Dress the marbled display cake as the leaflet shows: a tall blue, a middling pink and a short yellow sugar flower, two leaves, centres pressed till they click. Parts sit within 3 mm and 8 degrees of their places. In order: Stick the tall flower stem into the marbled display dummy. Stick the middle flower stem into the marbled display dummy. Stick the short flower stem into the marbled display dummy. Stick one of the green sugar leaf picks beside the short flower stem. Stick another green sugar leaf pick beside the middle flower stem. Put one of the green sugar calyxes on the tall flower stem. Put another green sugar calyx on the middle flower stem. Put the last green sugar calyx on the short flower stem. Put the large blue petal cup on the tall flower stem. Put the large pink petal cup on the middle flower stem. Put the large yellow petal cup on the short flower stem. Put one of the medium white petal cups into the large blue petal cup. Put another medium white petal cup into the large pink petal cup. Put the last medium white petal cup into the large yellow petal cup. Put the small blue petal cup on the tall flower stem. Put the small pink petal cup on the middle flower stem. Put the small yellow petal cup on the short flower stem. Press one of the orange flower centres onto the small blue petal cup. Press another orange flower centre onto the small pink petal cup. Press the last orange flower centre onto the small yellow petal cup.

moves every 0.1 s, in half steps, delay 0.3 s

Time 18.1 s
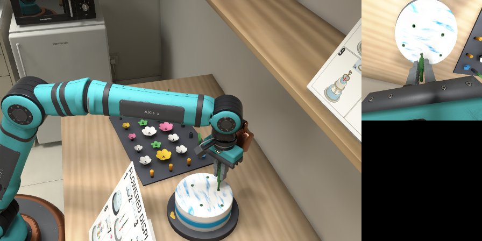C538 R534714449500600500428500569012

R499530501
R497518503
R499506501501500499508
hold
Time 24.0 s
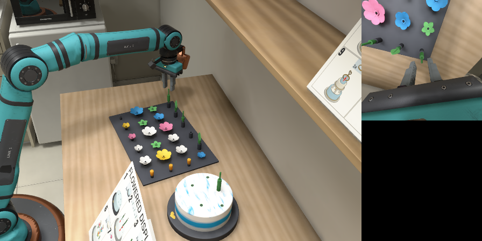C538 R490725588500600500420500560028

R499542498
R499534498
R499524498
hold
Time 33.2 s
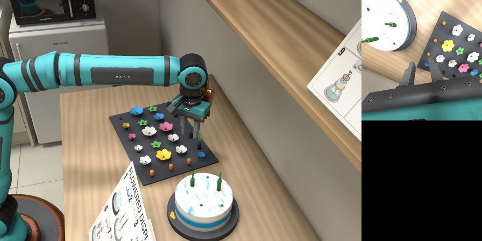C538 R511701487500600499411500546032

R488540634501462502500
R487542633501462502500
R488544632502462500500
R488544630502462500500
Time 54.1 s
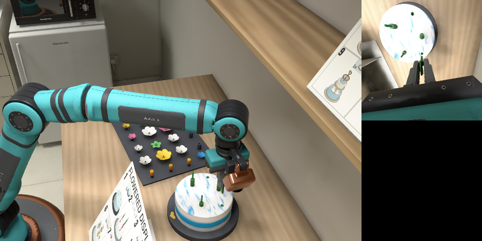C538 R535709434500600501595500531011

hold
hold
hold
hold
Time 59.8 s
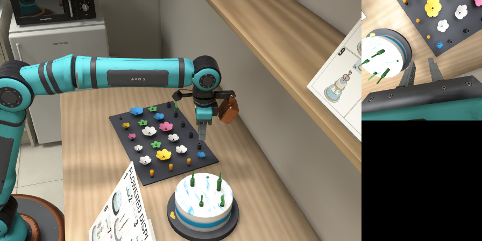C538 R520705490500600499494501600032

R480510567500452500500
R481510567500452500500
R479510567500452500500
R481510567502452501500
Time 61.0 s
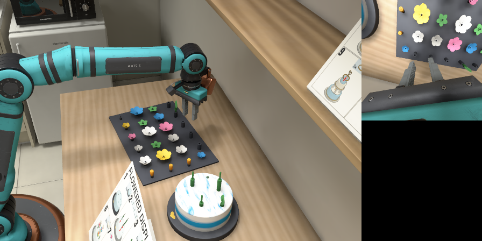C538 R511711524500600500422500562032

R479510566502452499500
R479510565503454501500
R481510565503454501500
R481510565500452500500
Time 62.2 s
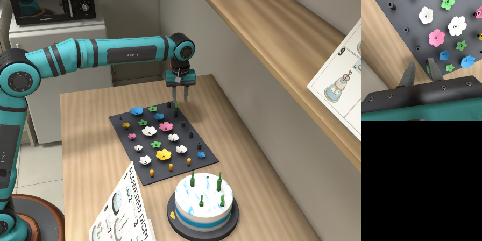C538 R503718556500600499401500487032

R487532544
R491524526
hold
R497500501
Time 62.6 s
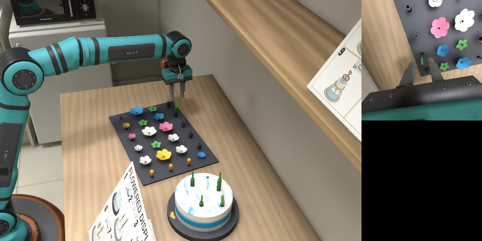C538 R499721567500600500408500462032

hold
hold
hold
hold
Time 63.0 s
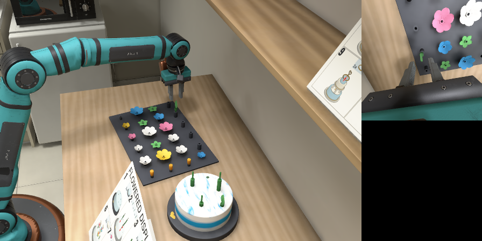C538 R498725572500600500409500459032

R498496495
R499496493
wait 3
R498508499500500500497
R498518499500500500497
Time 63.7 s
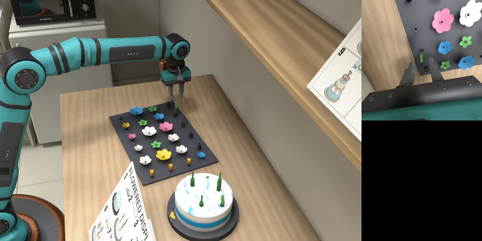C538 R498725572500600500409500459032

R498528499500500500497
R499530497
R499532497500502500496
R499532497
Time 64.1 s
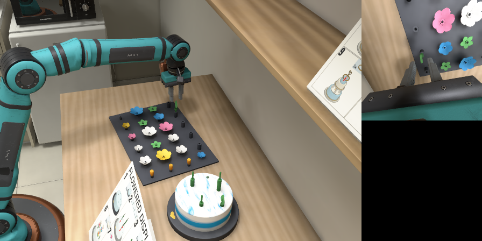C538 R498727572500600500409500459026

R499536497
R499538497
R498534499
R498522499
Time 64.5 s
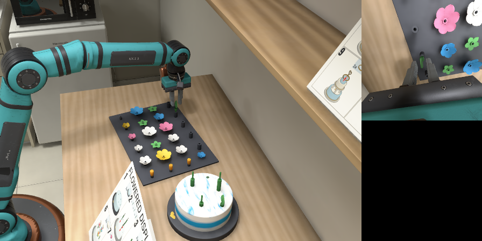C538 R498733571500600500409500459022

hold
hold
R499498497
R499498497501500498497
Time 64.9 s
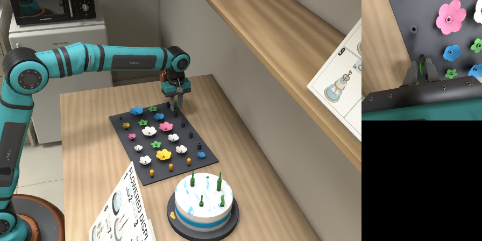C538 R498738572500600500409500459022

R499498497501500498497
R498498499500500500497
R498498499502500501497
R498498499502500501497
R499496497500500500497
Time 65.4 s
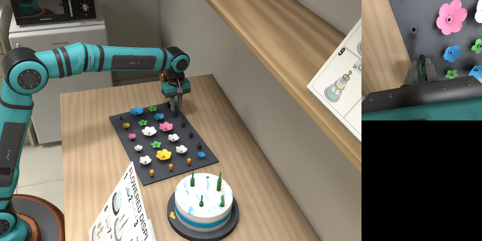C538 R498739571500600500409500459019

R497496497500500500497
R499496497500500500497
hold
R498498499500500500497
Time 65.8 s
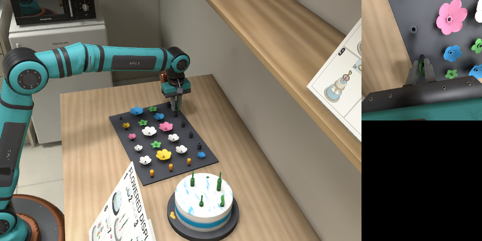C538 R498739571500600500409500459012

R498498499
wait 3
R499472497
R499444497
R499412493
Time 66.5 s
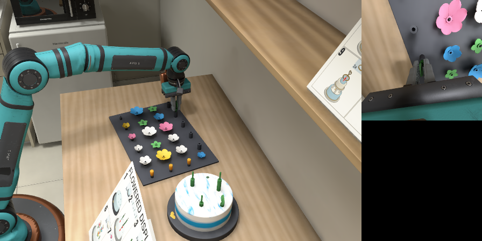C538 R498739571500600500409500459011

R499398487
R506404461
R514418434
R523442403500502500500
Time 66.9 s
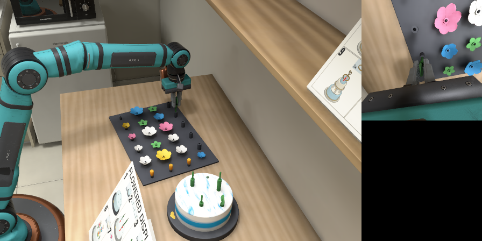C538 R498732571500600500409500459011

R527462385500504500500
R530476373
R531482369500504500500
R530482369
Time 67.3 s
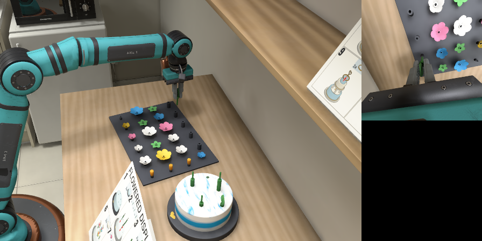C538 R501718562500600500409500460011

R529484369498504499500
R530484370498504499500
R531484368498506499500
R532484368
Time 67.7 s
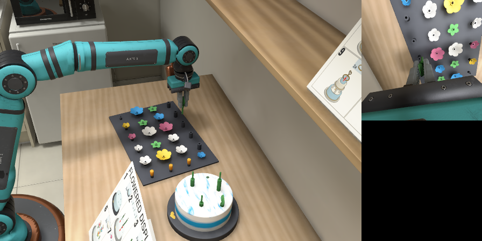C538 R506715541500600501408500462011

R530486370500504500500
R531488370500504500500
R530490370
R530492368498504499500
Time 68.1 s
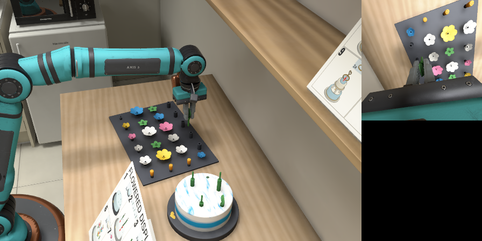C538 R511712519500600500407500464011

R530494371498504499500
R530496370498504499500
R531498371498504499500
R530504373498504499500
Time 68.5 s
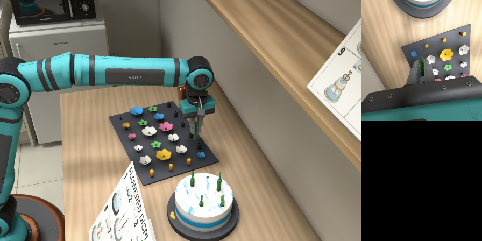C538 R516711501499600501406500466011

R529508379499504497500
R522518404
R516526434
R507522466
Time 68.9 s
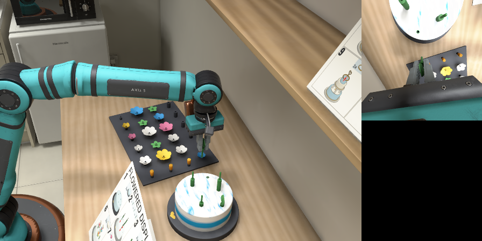C538 R522711476500600500405500468011

hold
hold
hold
hold
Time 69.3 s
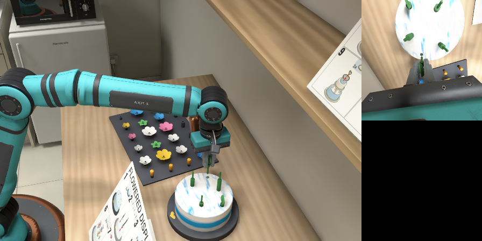C538 R526715462500600500405500469011

hold
hold
R497498503
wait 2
R499496502
hold
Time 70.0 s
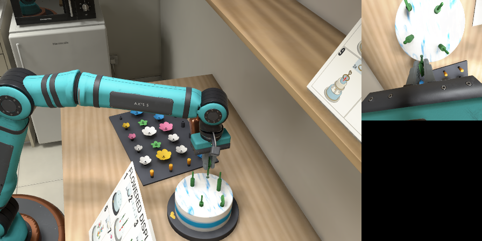C538 R526716462500600500405500469011

hold
hold
R497502501502514501500
R498508499504526501500
R498520499504526501500
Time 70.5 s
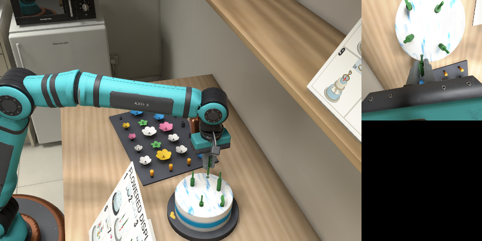C538 R526715462501600500405500469011

R498530500
R498538500
R498540500
R498538500
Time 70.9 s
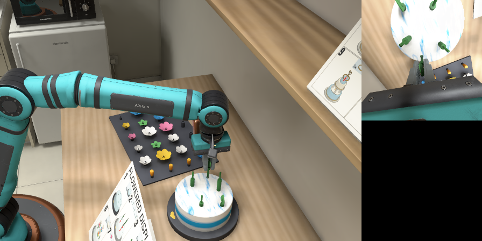C538 R526718462500600502402500481011

R498530502
R498518502
R498508502500500500508
hold
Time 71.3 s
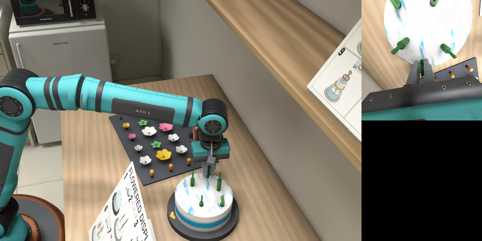C538 R526725462500600502402500482011

hold
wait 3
R500496500500500500497
hold
R498498500500500500497
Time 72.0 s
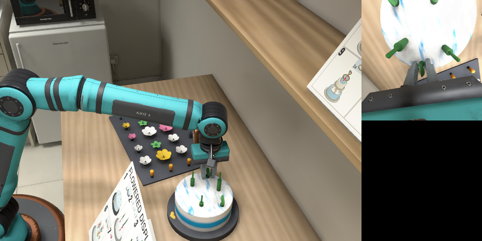C538 R526727462500600502402500482019

R498498502
R498498502500500500497
hold
R498496502500500500497
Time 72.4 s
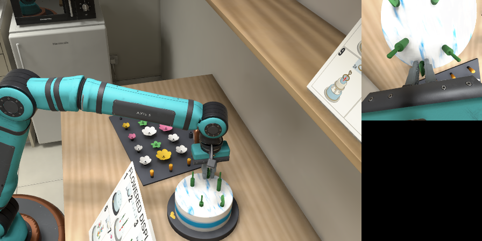C538 R526727462500600502402500482014

hold
R498496502500504498500
R498498500500512498500
R498498500500518500500
R498498500500522500500
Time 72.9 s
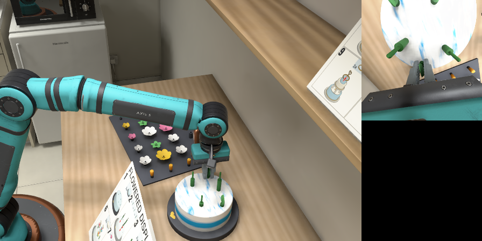C538 R526727462500600502402500482011

R498498502500518500500
hold
R498496502500504500508
hold
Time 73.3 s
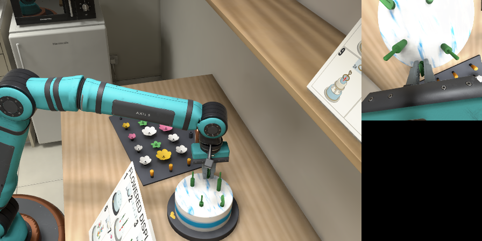C538 R526727462500600502401500490011

hold
hold
hold
R498498500
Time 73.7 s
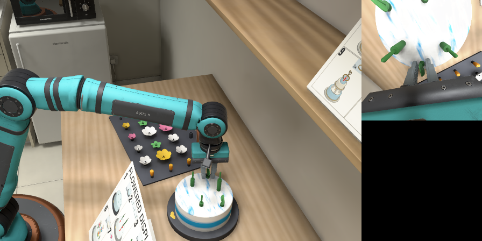C538 R526727462500600502400500495019

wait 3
R498472500
R498442500
R498408502
R494392506500500500535
R483396519
R468414538500502500500
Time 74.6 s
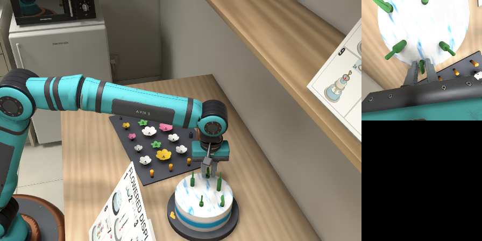C538 R526723462500600502400500495019

R448440565498504500500
R433466587498506500500
R421490598498508500500
R418508603500508500500
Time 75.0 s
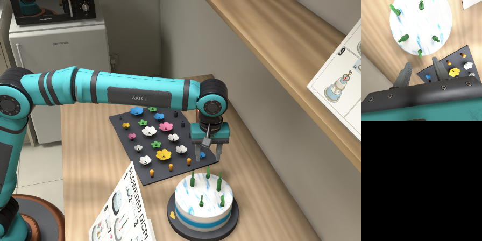C538 R525708464500600502400500495051

R419528602500508500500
R423542599500508500500
R424556594500508500500
R427564591
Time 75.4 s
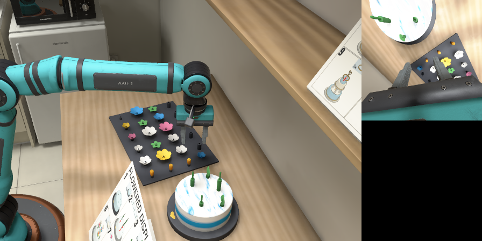C538 R512703480500600501400500499054

R430572588500506500500
R433574586500508500500
R433576585500508500500
R432578584502508500500
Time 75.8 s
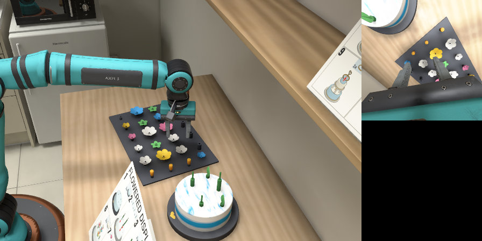C538 R500712496501600500400501503054

R435580580502506502500
R439580573502506502500
R454572554
R469560535
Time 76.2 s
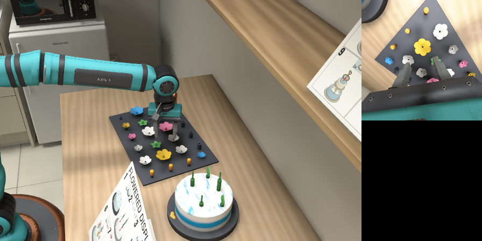C538 R489725511501600500400501508054

R484536518
R493516507500500500500
hold
R498498500
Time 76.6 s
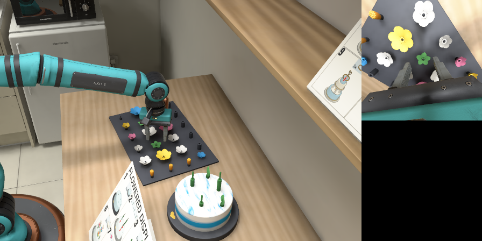C538 R480738521500600500401500510054

hold
hold
hold
hold
R498498496
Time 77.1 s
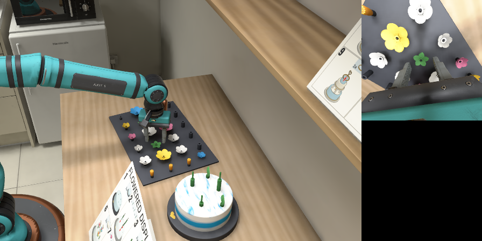C538 R480741522500600500401500510054

hold
hold
R500496498
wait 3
R498508498500502500497
R498518498
R500526500500504500497
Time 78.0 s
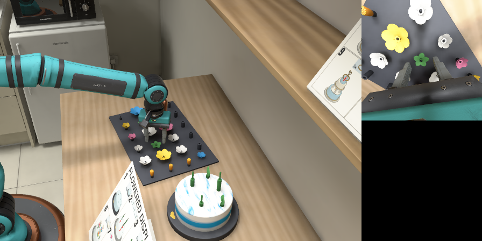C538 R480741522500600500401500510054

R500528500
R498524500
R498518498
hold
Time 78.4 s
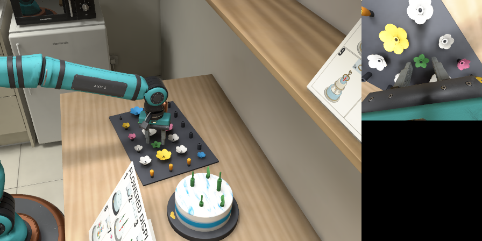C538 R480743522500600500401500511048

hold
R498498498500500500497
hold
hold
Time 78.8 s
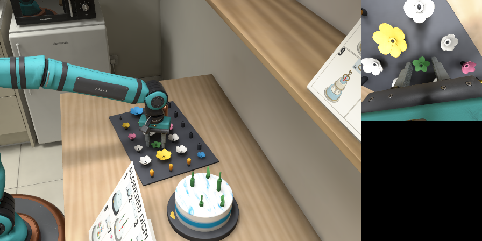C538 R480747522500600500401500512048

R498498500500500498497
hold
R498498500500500500497
hold
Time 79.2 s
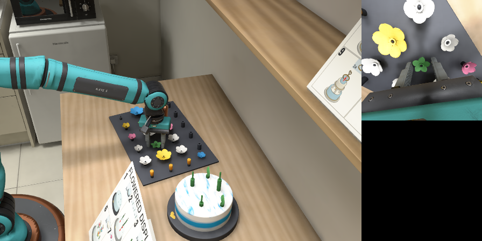C538 R480747522500600500401500512045

R500498498502500500497
hold
hold
hold
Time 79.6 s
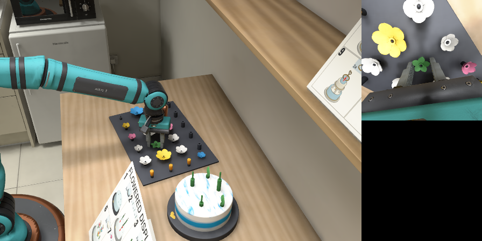C538 R480747522500600500401500512039

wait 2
R500470498
R501444494
R513414476500502500500
R529402456500506500500
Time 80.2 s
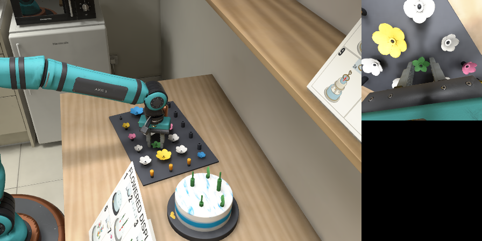C538 R480747522500600500401500512038

R546406436500512500500
R556414422500518500500
R562424414498520500500
R563426409498522500500
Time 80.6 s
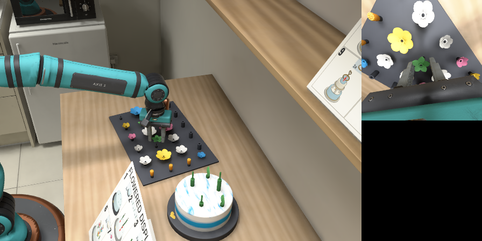C538 R481738520500600500401500513038

R563428409498520500500
R564430408500522500500
R566430407500520500500
R565432407499522498500
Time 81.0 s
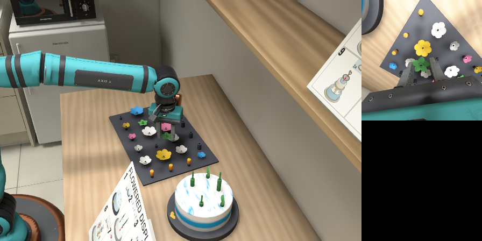C538 R492722506500600500403500524038

R567440405499520498500
R568446402499522498500
R572458398498520501500
R574466396498522501500
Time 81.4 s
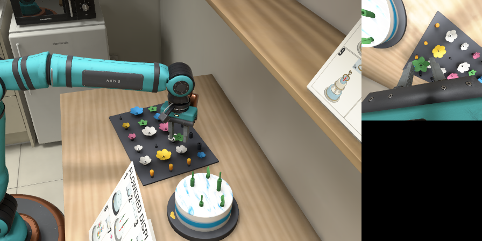C538 R503711490500600501406500535038

R574480397498520501500
R573488398499520498500
R571500399499520498500
R570508404499518498500
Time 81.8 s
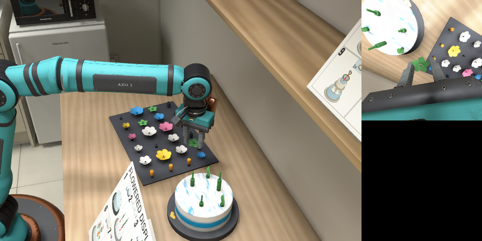C538 R514704476500600501411500545038

R555520424
R539524447500506500500
R517518473
hold
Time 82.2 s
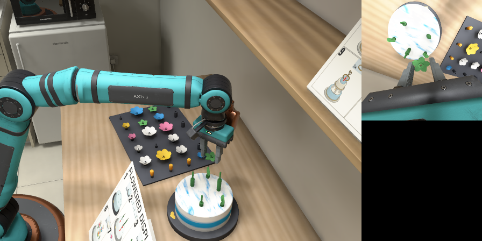C538 R528703456500600501418500557038

R499502498
hold
hold
hold
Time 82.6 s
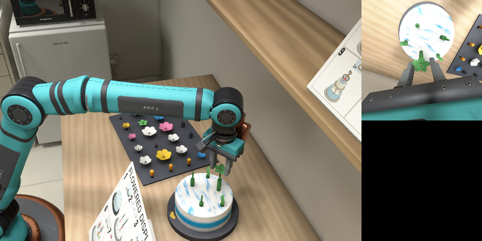C538 R533706449500600501419499559038

hold
hold
R498496504
hold
R498496504
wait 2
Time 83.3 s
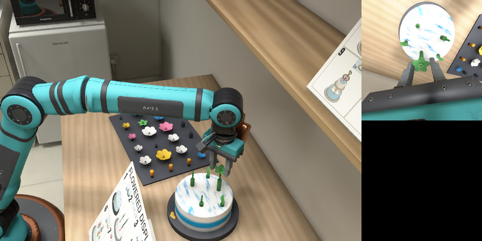C538 R533707449500600501419500559038

R498502504
R500510503
R500520503
R500530503
R498536501
